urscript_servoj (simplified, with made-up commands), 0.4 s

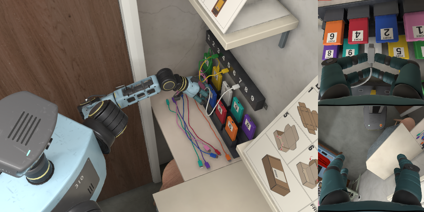R joints 150 29 -103 96 144 -103 -23, 330 -81 565, 0 0 -100, 0 100 0, 112, tips 19 -66 131, 19 66 131, -19 66 131, -19 -66 131. L joints -46 14 69 117 51 -49 -94, 215 679 205, 59 54 -60, -67 74 1, 6, tips 19 11 107, 19 -11 108, -19 -5 109, -19 5 109. Torso joints 850. Base. Camera 502 -124 1240, -34 50 -80, 87 49 -6
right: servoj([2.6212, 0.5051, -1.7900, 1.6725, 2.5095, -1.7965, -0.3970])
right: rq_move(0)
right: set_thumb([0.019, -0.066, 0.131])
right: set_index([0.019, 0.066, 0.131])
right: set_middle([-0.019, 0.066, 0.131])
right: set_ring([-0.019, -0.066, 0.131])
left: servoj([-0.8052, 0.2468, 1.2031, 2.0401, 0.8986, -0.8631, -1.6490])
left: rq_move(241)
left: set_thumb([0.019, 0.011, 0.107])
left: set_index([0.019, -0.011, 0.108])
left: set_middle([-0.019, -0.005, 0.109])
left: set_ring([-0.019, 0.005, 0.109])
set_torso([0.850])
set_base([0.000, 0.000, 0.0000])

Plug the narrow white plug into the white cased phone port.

right: servoj([2.6218, 0.5042, -1.7897, 1.6709, 2.5100, -1.7980, -0.3971])
left: servoj([-0.6060, 0.4308, 1.1479, 1.8184, 0.7914, -0.6548, -1.6088])
left: rq_move(255)
left: set_thumb([0.019, 0.000, 0.098])
left: set_index([0.019, 0.006, 0.092])
left: set_middle([-0.019, 0.014, 0.090])
left: set_ring([-0.019, -0.014, 0.090])
set_base([0.000, 0.000, -0.0001])
